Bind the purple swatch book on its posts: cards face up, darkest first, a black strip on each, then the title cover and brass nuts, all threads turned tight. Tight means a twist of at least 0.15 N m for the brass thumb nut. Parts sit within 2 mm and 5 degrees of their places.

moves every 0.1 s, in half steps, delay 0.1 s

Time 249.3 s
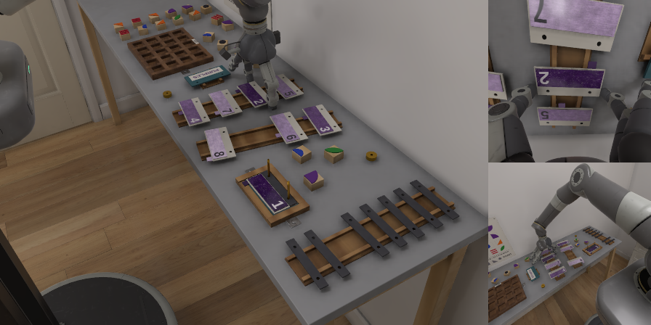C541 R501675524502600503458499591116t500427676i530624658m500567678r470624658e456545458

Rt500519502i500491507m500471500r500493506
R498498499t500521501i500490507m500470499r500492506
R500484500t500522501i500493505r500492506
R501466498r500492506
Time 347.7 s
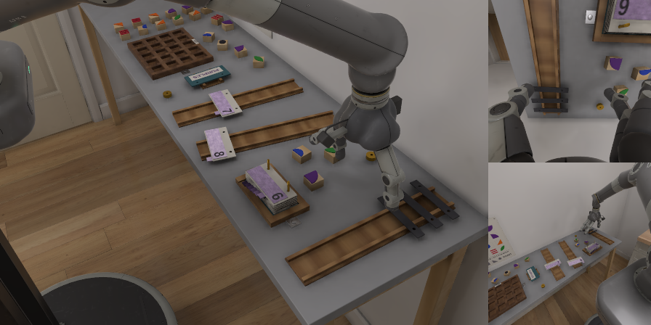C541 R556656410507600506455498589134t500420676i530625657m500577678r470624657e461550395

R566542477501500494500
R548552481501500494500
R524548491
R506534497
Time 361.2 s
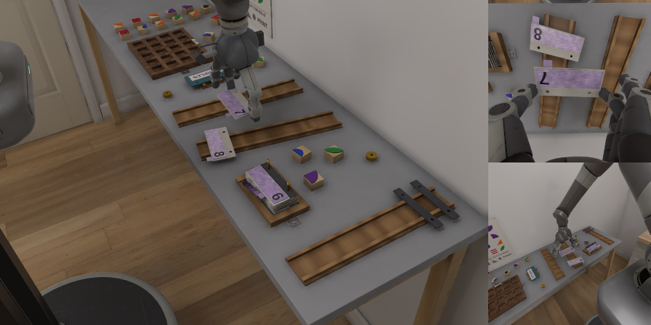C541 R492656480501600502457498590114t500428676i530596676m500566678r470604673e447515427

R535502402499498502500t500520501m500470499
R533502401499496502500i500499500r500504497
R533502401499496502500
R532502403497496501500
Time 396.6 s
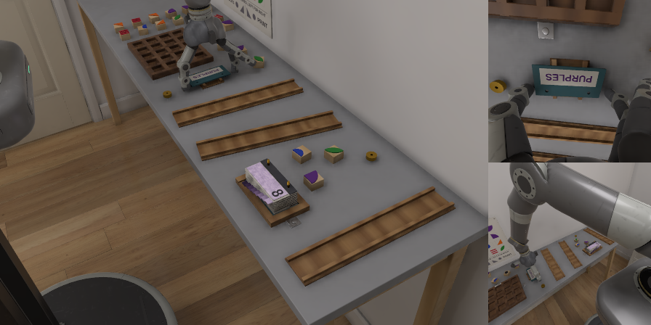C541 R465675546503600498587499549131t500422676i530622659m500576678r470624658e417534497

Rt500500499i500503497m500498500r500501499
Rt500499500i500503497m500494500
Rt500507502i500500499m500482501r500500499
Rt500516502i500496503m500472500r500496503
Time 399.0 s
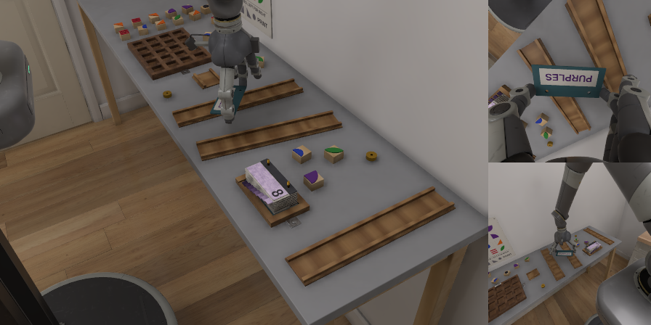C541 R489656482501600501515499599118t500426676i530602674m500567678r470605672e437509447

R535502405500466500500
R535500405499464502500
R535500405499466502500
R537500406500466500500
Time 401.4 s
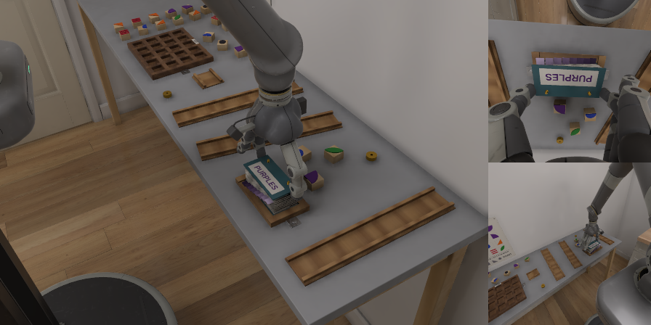C541 R508664429500600502452498588118t500426676i530602674m500567678r470605672e449518412

R500506500t500499500i500501500m500500501r500501500
Rt500499500m500502500
Rt500498500m500503500
Rt500497501m500503500
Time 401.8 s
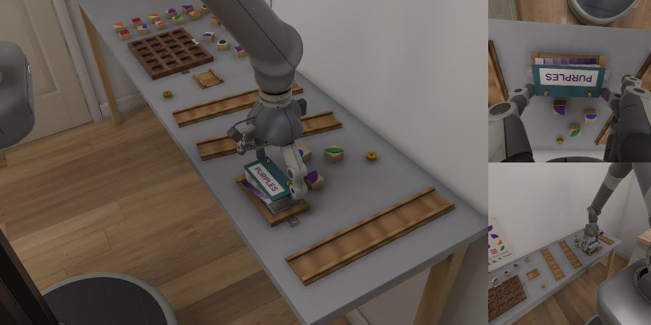C541 R508665429500600502452498588123t500423676i530602674m500569678r470605672e449518412

Rt500493501i500507496m500509500r500506496
Rt500494500i500513491m500509500r500512491
R500498500t500497500i500511492r500509493
R500484500t500501499i500510493r500513490
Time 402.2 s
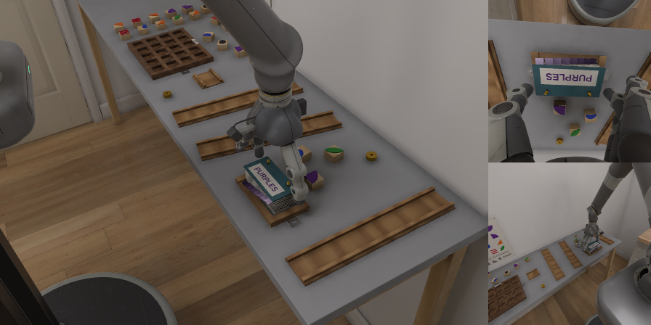C541 R508665429500600502452498588138t500417676i530612667m500578679r470610669e449518412

R500470500i500511491r500513490
R500462500i500510492r500510492
R500464500i500507494r500505496
R500480500t500499500r500504496
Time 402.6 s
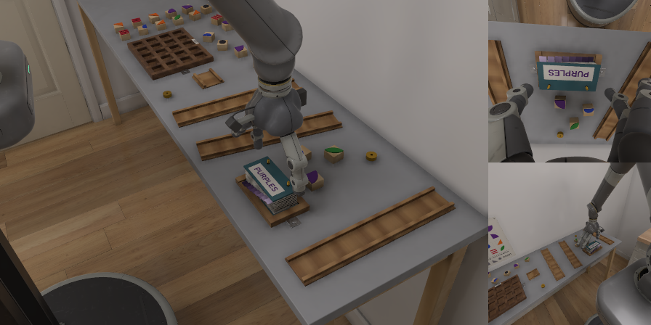C541 R508657430500600502452498588136t500419676i530624658m500579679r470621661e445514412

Rt500499500i500501499
R501500498r500503497
Ri500502498
hold
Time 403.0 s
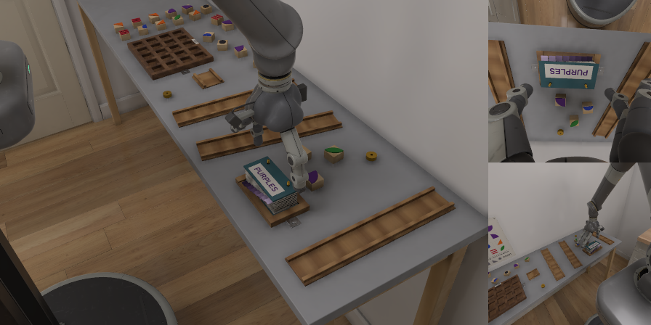C541 R508657429500600502452498588137t500418676i530623659m500579679r470624657e445514411

hold
R512494507t500509500i500502498m500493499
R524490511t500513500m500490499
R531492515m500489499
R532496516t500507500m500488500
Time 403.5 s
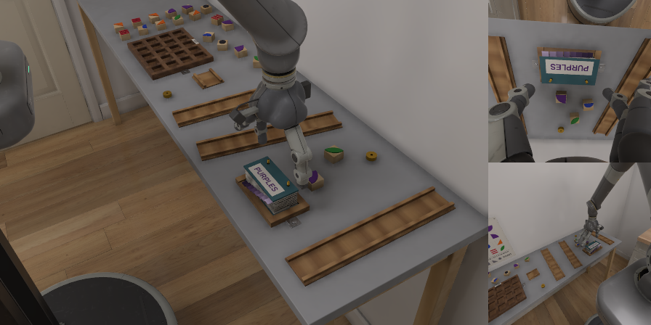C541 R512655431500600502452498588120t500427676i530622659m500571678r470624657e446515412

R532500516t500505500m500487500
R532500516t500505500m500487500
R533500514499500497500t500507500m500488500
R533502514t500508500m500487498
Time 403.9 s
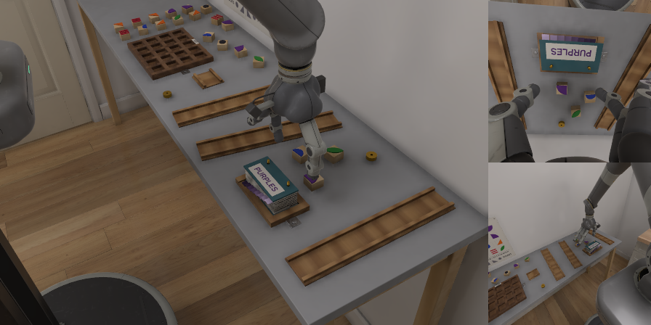C541 R520655435500600502452498588097t500434676i530622659m500554678r470624657e450519415

R532502516501500498500t500509500m500488494
R534502517t500509500m500488489
R533502514501500498500t500510500m500487485
R533502514t500509500m500489488
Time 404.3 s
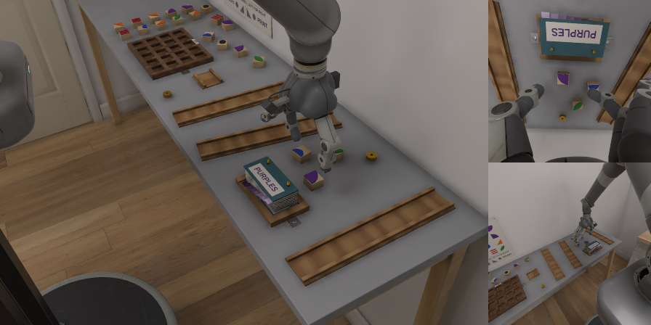C541 R527655438501600502452498588074t500442676i530622659m500540669r470624657e453524416

R532500516t500509498m500490493
R534500517499500497500t500512490m500498498
R532502516t500512487m500496500
R533502514501500498500t500512484m500497500
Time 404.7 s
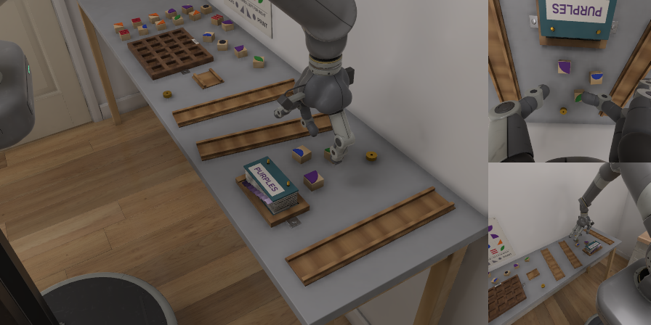C541 R534656441502600502452499588051t500455671i530622659m500530660r470624657e456529419

R533502514501500498500t500511489
R535502515t500508494
R532502516499500497500t500507499
R532502516t500497505i500502498m500494498r500499501
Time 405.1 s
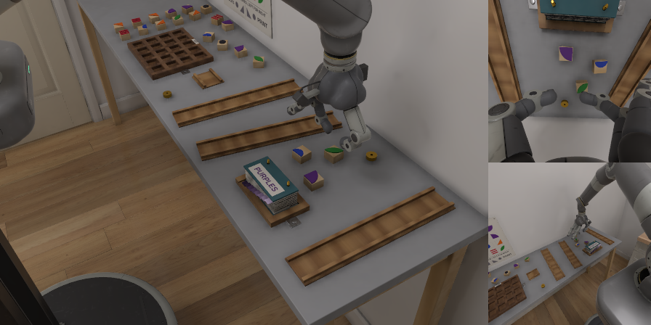C541 R542656444502600502452499588035t500468657i530622659m500527660r470624657e459535422

R532500516501500498500t500494503i500503497m500499500r500501500
R533502514501500498500t500502499
R535504515i500504496m500503501
R532504516501500498500
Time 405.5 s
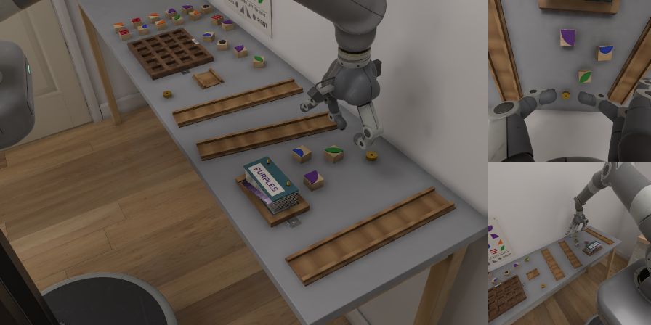C541 R550657448503600503452499588034t500468659i530621660m500526660r470625657e462543425

R532506516t500503499i500505496m500501500
R532508513499500497500
R532512513i500503497
R530514517502500497500
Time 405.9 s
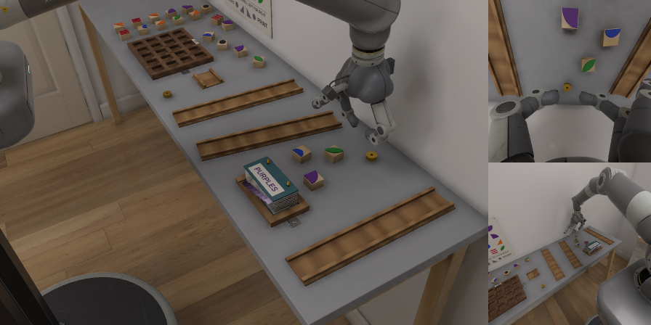C541 R556658450504600502452500588032t500471658i530625657m500526660r470624658e465552428

R525522512
R520526509
R512532507
R507534504499500497500
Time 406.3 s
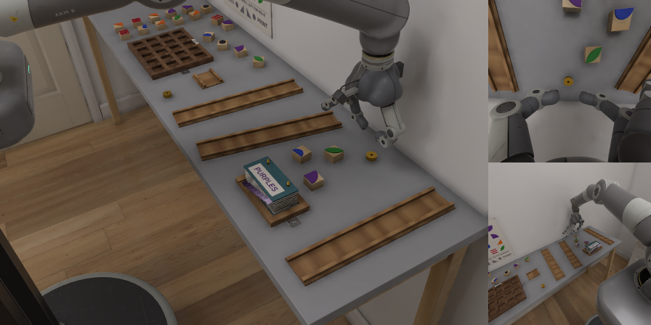C541 R562663453505600504452499588032t500471658i530625657m500526660r470624658e467563431

R503532499
R501522498
R500512500
hold
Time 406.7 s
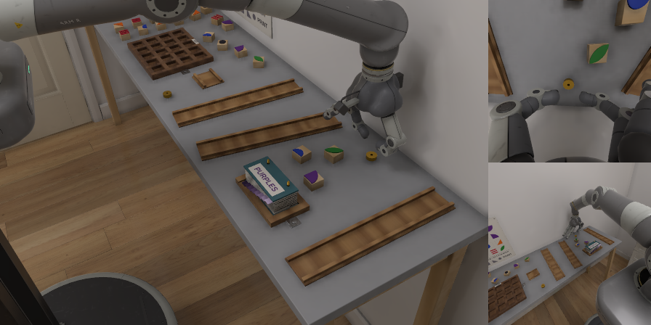C541 R562669453506600503452500588032t500471658i530625657m500526660r470624658e467566431

R500500500
hold
R500504500
R500520500
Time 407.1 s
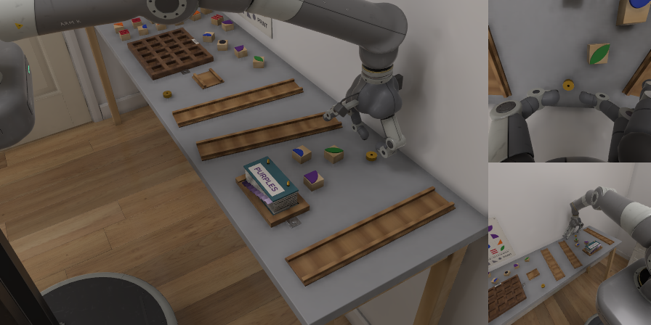C541 R562670453506600503452500588032t500471658i530625657m500526660r470624658e467566431

R501536498
R503536499
R502526501
R500514500
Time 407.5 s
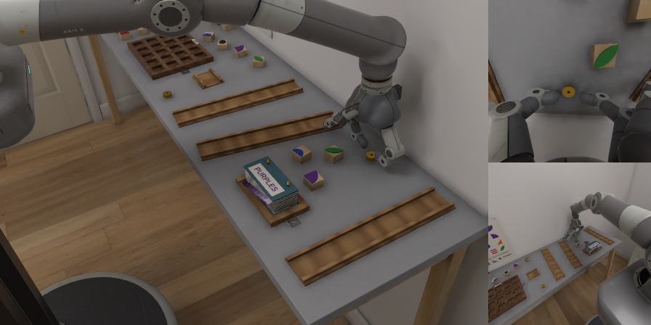C541 R562677453506600503452500588032t500471658i530625656m500526660r470624658e468573432

hold
hold
hold
Rt500504500m500496500r500501499
Rt500505500m500495500
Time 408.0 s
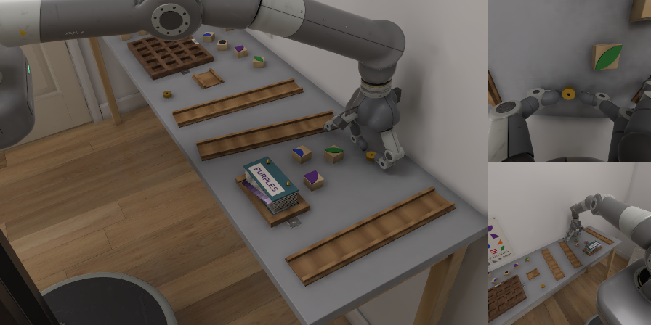C541 R562677453506600503452500588031t500471658i530625656m500526660r470624658e468573432

Rm500495500
Rt500504500m500495500
Rm500495500
Rt500503500m500495500
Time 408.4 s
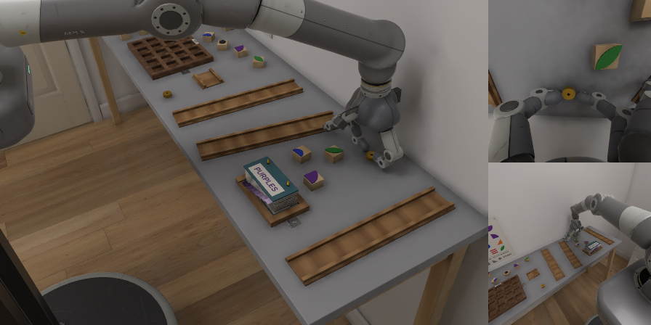C541 R562677453506600503452500588020t500476658i530625656m500520660r470623658e468573432

Rt500503500m500495500
Rt500504500m500495500
Rt500502498i500499501m500495497r500501499
Rt500507495i500493506m500487492r500498502
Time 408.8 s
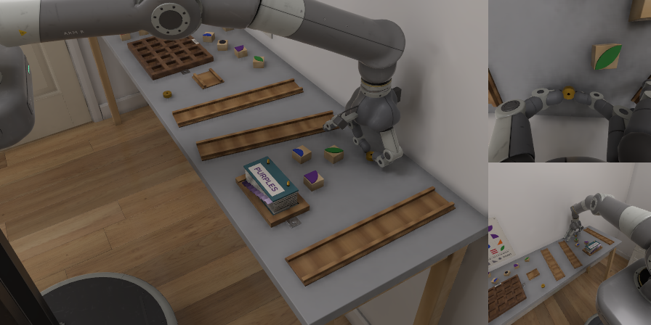C541 R562677453506600503452500588017t500477659i530625657m500517661r470623659e468573432

Rt500512492m500479486r500494505
Rt500514492i500493506m500478486r500491507
R500498500t500515492i500492506m500477486r500491507
R500488500i500492506r500494505
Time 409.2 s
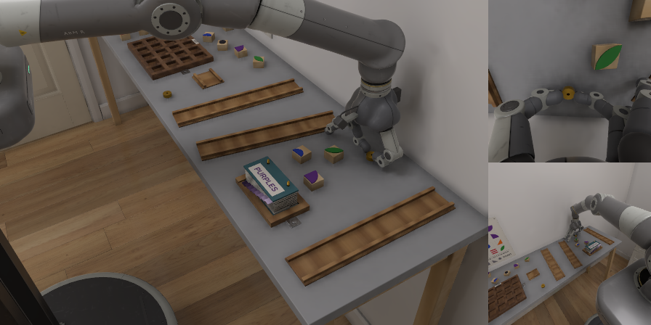C541 R562677453506600503452500588017t500477659i530617664m500517660r470612668e468573432

R500472500i500492506r500497502
R500448500t500516491i500492505
R495430497i500492505r500498501
R482422487i500493504r500497502
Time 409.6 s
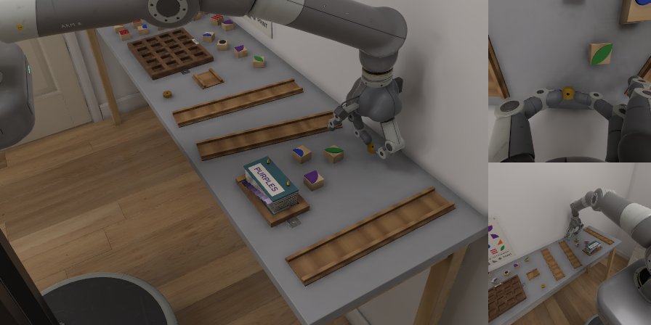C541 R562667453506600503452500588016t500477659i530606671m500517660r470608670e467564431

R464428475i500493504r500497502
R446450462i500494503r500497502
R432476454
R423492449i500496502r500499500
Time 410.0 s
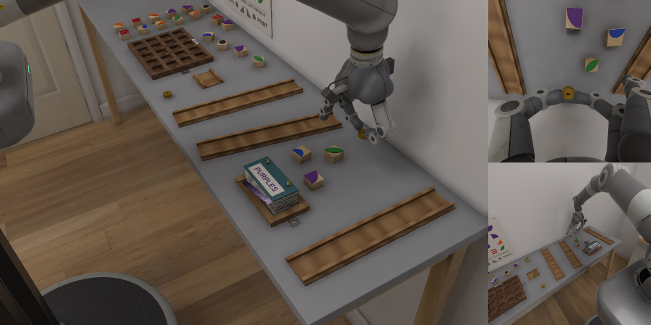C541 R551656445507600503452501588016t500477659i530599674m500517660r470605672e462540423

R419498445
R417500444i500497501m500477487r500499500
R417500444r500496502
R417500444
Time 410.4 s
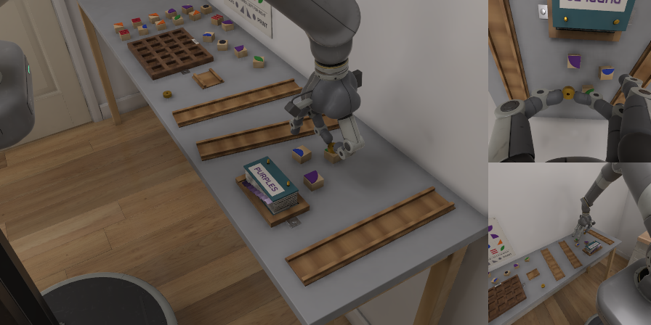C541 R533656434507600503452501588016t500477659i530596676m500517660r470603673e453525414

R417500444i500499500r500495502
R426504449
R437510457r500497501
R457516471r500496502
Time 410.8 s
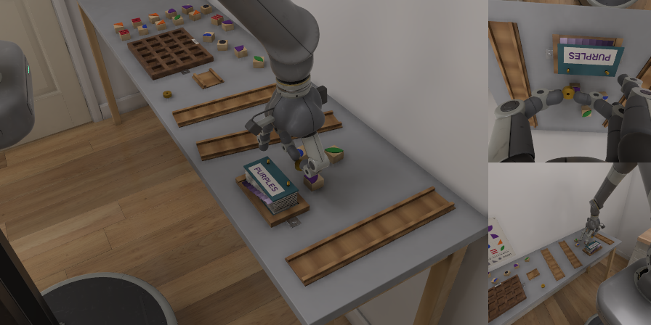C541 R516657423507600503452500588016t500477659i530595676m500517661r470598675e446515407

R477520484
R491516492
hold
hold
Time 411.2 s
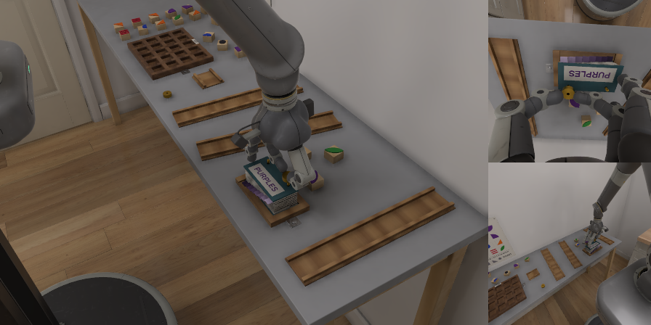C541 R513660420506600503452500588016t500477659i530595676m500517661r470594677e446516406

hold
Ri500504499r500504498
Ri500513493r500513493
Ri500513493r500513493
Ri500513492r500513492
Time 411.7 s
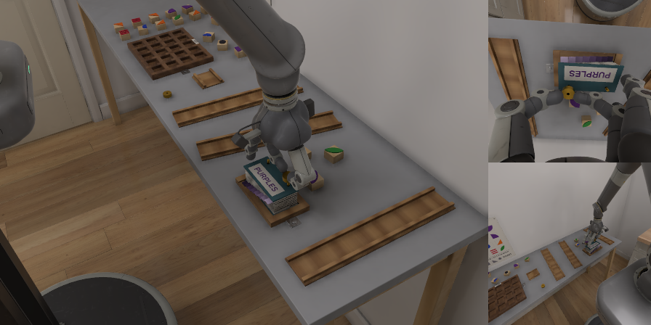C541 R513660420506600503452500588016t500477659i530604671m500517661r470604672e446516406

Ri500513492r500513492
Ri500512491r500513491
Ri500512491r500512491
Ri500510491r500508493
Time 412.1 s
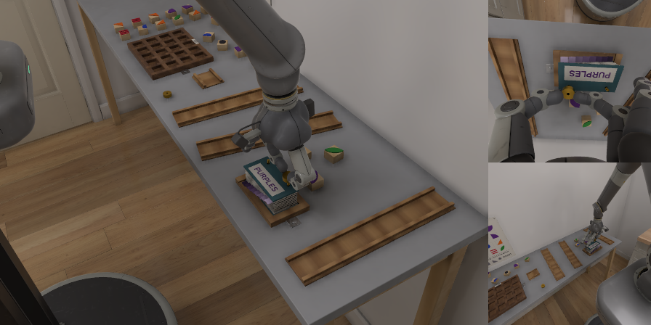C541 R513660420506600503452500588016t500477659i530621660m500517661r470621660e446516406

Rr500507494
hold
hold
R500502500
R500504500
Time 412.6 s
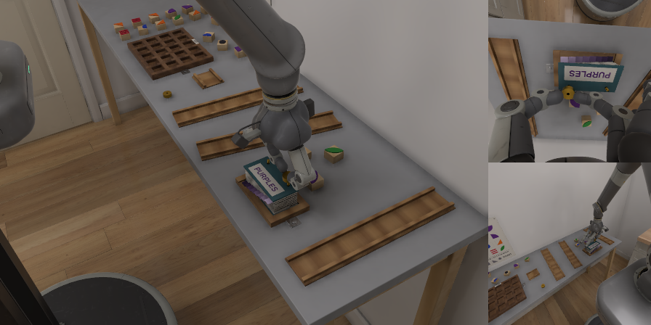C541 R513660420506600503452500588016t500477659i530626655m500517661r470626656e446516406

R500506500
R500508500
R500510500
R500512500
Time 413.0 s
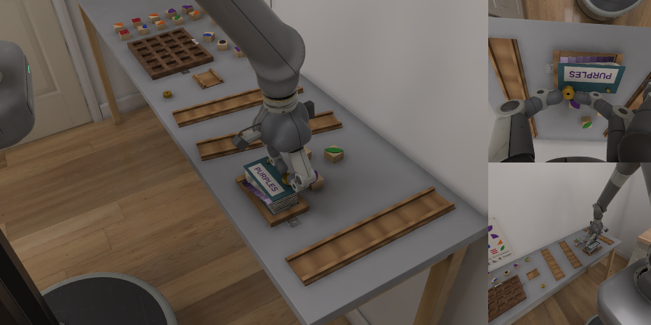C541 R513662421506600503452500588016t500477659i530626655m500517661r470626656e447517406

hold
hold
R501502503496500507500
R501500503493500512500
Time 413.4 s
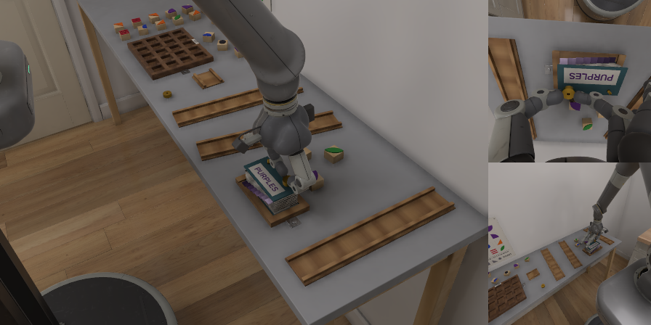C541 R513663420504600502452500588016t500477659i530626655m500517661r470626656e448518407

R501500503495500509500
hold
hold
hold
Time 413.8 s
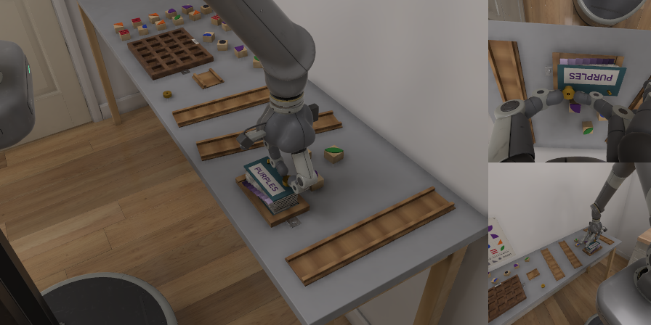C541 R513663421500600500452500588016t500477659i530626655m500517661r470626656e449519409

R502500501500544500500
R502500501500590500500
R502502501500604500500
R503502499500604500500
